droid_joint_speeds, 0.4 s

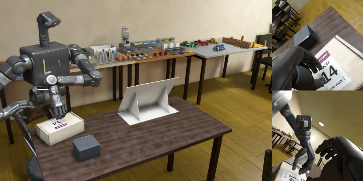R joints -10 52 24 96 146 -91 -81, 308 -337 205, 12 81 -57, 8 57 82, 58, tips 15 10 124, 21 83 125, 4 84 125, -12 84 122, -27 86 109. L joints 71 -8 -89 103 31 -99 87, 344 -178 118, 2 0 -100, -96 28 -1, 17, tips 15 -31 125, 21 -63 125, 4 -63 125, -12 -63 122, -28 -65 110. Torso joints 273. Base. Camera 1541 -916 885, -57 72 -40, 78 63 3

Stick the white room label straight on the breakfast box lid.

[0.00, 0.00, 0.00, 0.00, 0.00, 0.00, 0.00, 0.39, 0.000, 0.000, 0.000, 0.000, 0.000, 0.000, 0.000, 0.000, 0.000, 0.000, 0.000, 0.000, 0.000, 0.000, 0.000, 0.23, 0.19, 0.01, 0.28, 0.24, -0.04, 0.12, 0.56, 0.001, 0.037, 0.001, 0.000, -0.035, 0.000, 0.000, -0.036, -0.001, 0.000, -0.037, 0.000, 0.000, -0.032, 0.000, 0.001, 0.000, 0.000, 0.000]
